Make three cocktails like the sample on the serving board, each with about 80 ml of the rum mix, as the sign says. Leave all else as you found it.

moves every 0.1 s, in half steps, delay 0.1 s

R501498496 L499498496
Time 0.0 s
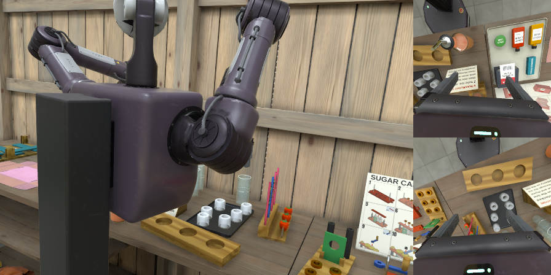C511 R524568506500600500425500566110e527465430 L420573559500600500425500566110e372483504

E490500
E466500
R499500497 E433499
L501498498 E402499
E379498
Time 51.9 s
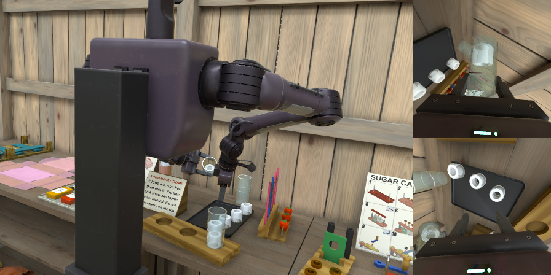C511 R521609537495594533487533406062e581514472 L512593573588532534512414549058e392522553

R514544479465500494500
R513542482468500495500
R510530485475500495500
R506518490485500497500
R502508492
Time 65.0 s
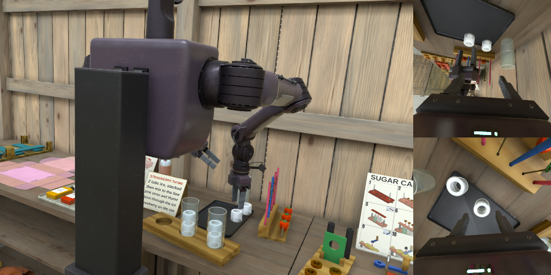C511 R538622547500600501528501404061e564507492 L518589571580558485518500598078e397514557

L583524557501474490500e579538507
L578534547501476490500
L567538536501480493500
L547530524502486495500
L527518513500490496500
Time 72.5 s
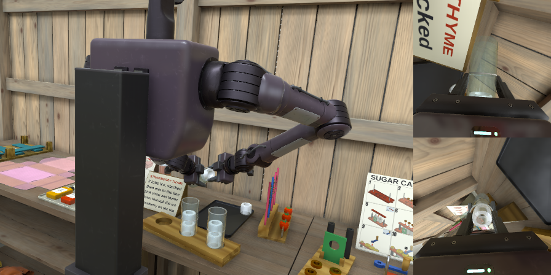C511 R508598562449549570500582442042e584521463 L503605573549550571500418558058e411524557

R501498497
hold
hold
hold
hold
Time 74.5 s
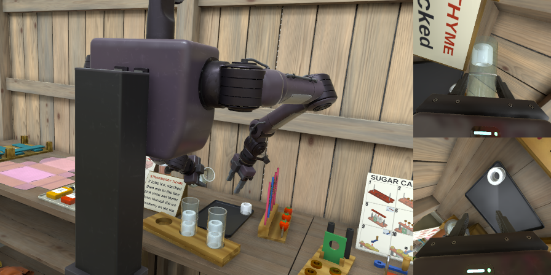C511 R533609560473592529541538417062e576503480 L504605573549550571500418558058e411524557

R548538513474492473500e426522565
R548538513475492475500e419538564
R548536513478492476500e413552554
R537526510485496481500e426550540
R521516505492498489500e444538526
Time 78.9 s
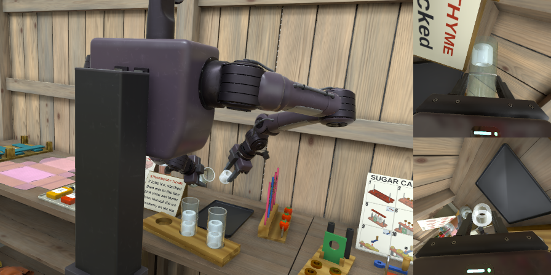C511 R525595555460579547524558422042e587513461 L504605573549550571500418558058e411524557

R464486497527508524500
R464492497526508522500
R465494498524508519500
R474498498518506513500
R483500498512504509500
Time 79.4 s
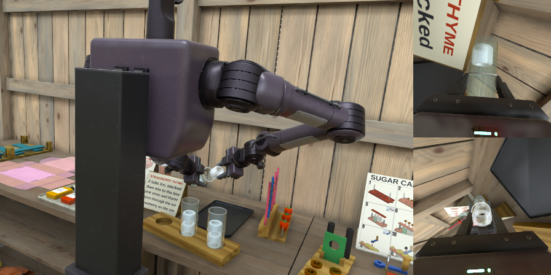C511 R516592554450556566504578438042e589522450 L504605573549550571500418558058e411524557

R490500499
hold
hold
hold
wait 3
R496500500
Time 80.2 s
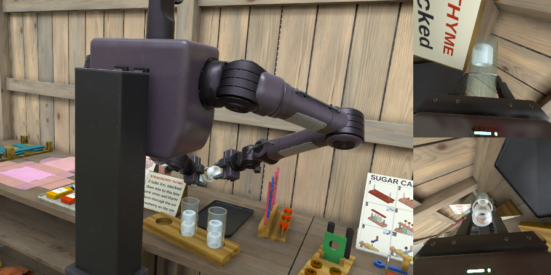C511 R513592554449550570500581442042e588524449 L504605573549550571500418558058e411524557

R496500502
hold
hold
hold
R493506504502498499500
R488512511
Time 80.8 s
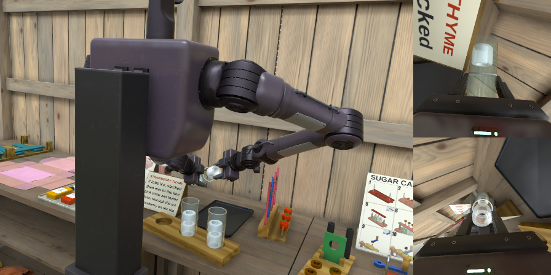C511 R513592555449550570500581442042e588525450 L504605573549550571500418558058e411524557

R484516520
R479516525
R482516521
R485512515500500500520
R492504507
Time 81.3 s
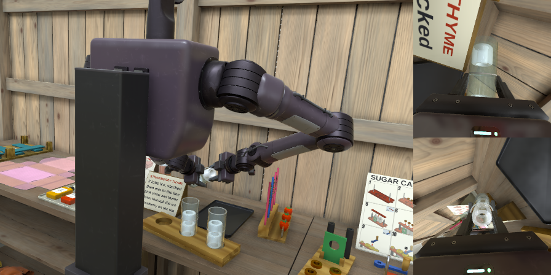C511 R509597561448550570501582442042e584528456 L504605573549550571500419558058e411524557

hold
hold
hold
hold
hold
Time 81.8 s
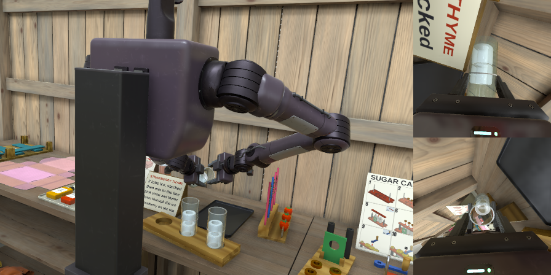C511 R508597562448550570501582442062e584529458 L504605573549550571500418558058e411524557

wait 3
R501500497
hold
hold
R499498498
hold
R501496497
R504492491
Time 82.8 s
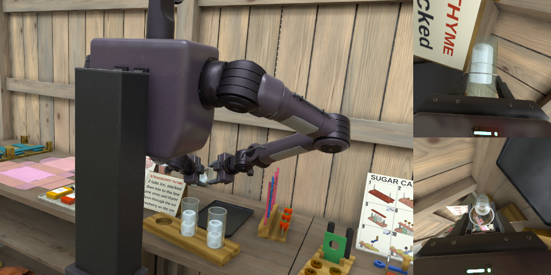C511 R508598562448550570501581442062e584529457 L504605573549550571500419558058e411524557

R510486481 L498496496
R521478468e517480473 L493484495e482504496
R528472460e521474464 L484468491e465502494
R521474464e516480466 L471446484499498498500e450486495
R512482475e509488479 L462426475498498496500e435480490
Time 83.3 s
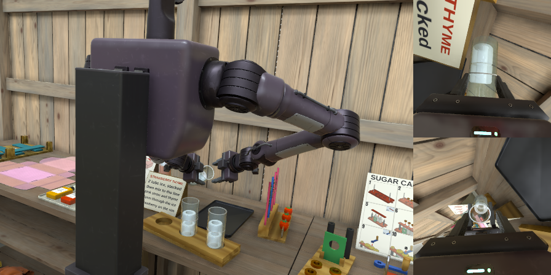C511 R513593556449550570500582442062e587525451 L502602573549551571500419558058e407524557

R503492489e503494494 L460414465495498496500
L461418453494496494500
L468438437490496490500e473492492
R502498499 L480460425486496487500e503516496
L479484418481494485500e528534501
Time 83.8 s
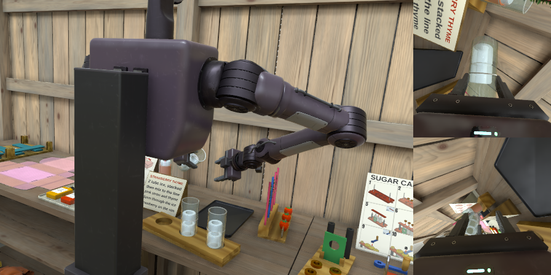C511 R514591553448550570501582442062e589523448 L492582561550553569494423563058e393518555

L470508416476492481500e518558490
L462526418474492478500e479568470
L458536427473494476500e439548455
L459542438473496476500e418518453
L466546446473498476500e416498454
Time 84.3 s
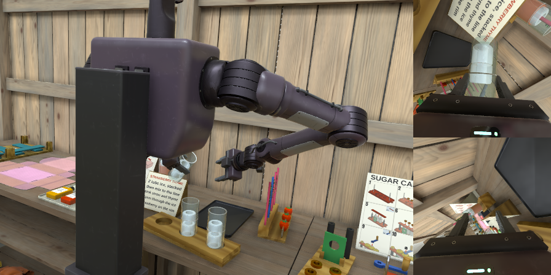C511 R515591553448550570500582442062e589523448 L484585541556558559477443579058e390531548

L472546452471498477500e423486455
L476548456471500477500e431482457
L478548460473502476500e442480463
L477546462473502476500e452482467
L479544466473502476500e466486475
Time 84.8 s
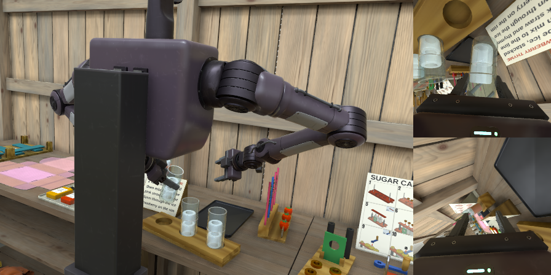C511 R515591553448550570501581442062e589523448 L476598528569557544466472590058e371530536

L482542471473502476500
L488532477478502480500
L490522482487502489500
L494512489494502494500
hold
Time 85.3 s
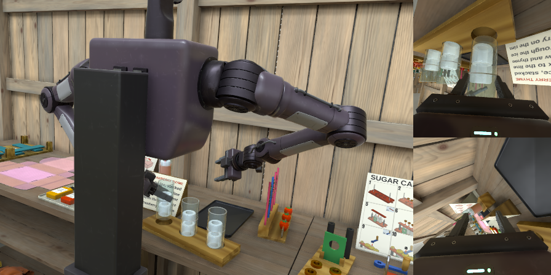C511 R515591553448550570501581442062e589523448 L472608522580551532464498593058e366529532

hold
L499498498500500500500
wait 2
L501498497500500500500
hold
L503504501
L504510503
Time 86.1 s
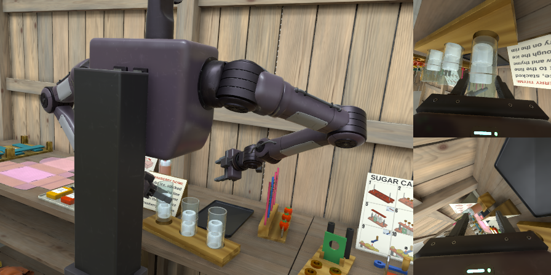C511 R515591553448550570501582442062e589523448 L471609521581550530465500594058e366529532

L503514501
L502516499
L501518497
L498518496
L498516496
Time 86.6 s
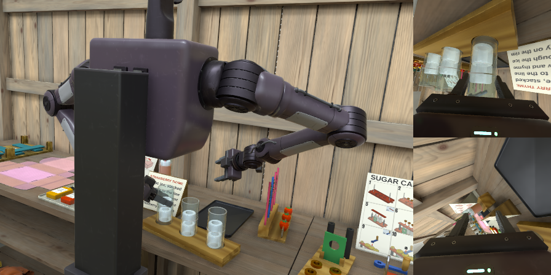C511 R515591553448550570501581442062e589523448 L472614522581550530465500594058e368532533

L499512498
L501506497
hold
L499498498498500501500
hold
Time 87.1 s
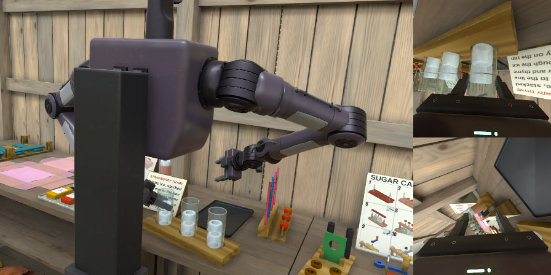C511 R515591553448550570501582442062e589523448 L472617522581550531465500594058e369534533

hold
L501500497502500499519
hold
hold
hold
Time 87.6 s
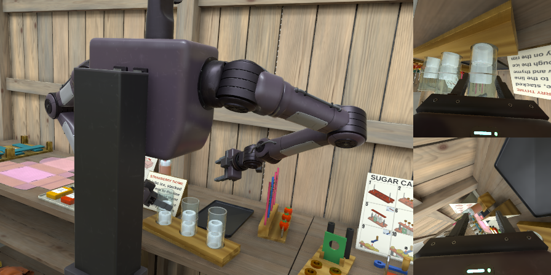C511 R515591553448550570501582442062e589523448 L472617522581550530465500594058e369534533

hold
hold
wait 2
R506496490496504502540 L487492493
R512490480492506502540 L473482487500500500504
R523482467484510504540 L449468478
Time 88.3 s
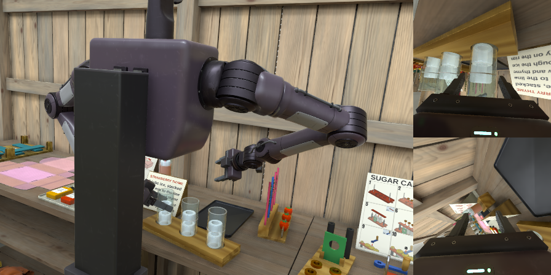C511 R515591552449550570499581441062e589523447 L471616522581550530465500594077e369533532

R533476452474514507540 L429460470
R539474442470516507540 L418470458501496497500e453452464
R543476440467516506526 L412488447501494497500e467474464
R545480439467516506500 L406500448501492497500e479486473
R546482439468516508500 L405504458500492496500e484490479
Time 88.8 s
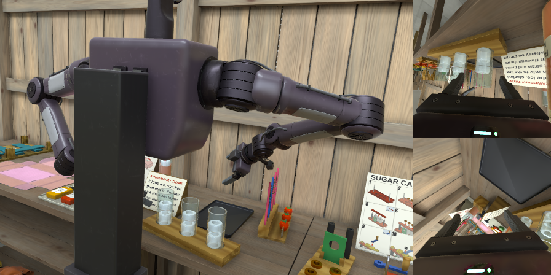C511 R524585540455564562487564425102e592514435 L452609512581550532463500593081e358522524

R547486436466516509500 L398504471502490495500e487494480
R546488434466516509500 L398502487503490496500e487490480
R546488434466516509500 L401490515504486495500
R548490433465516507500 L412478543503484494500
R549492435467514506500 L436472567503486494500
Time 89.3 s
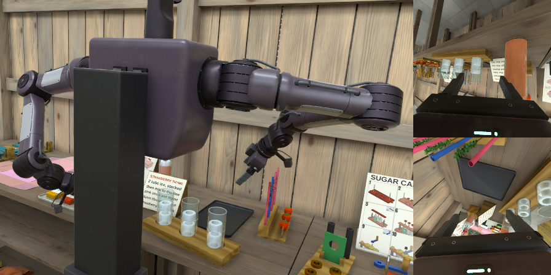C511 R537581522458577547469537412109e592507422 L424609507579546541454500589081e354518519

R550492437468514508500 L458470577504486495500
R546494439469516510500 L479476562504490495500
R543496445471514509500 L490484537
R532496458478510505500 L498492517502498499500
R520496473486506503500
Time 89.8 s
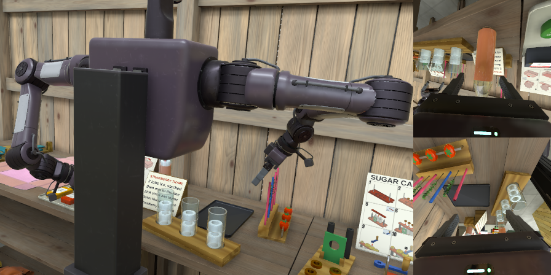C511 R550579506457585529454507411109e591504413 L413602524577541550445501584081e352508520

R508498486 L499498498
R503500496498500501500
R499500498
hold
hold
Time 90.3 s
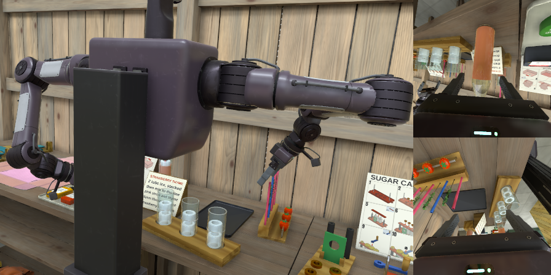C511 R553579502456586525452500412109e591504412 L413602525576541550445500583081e352507520

hold
L508506502
L519512510
L531516520
L538520525
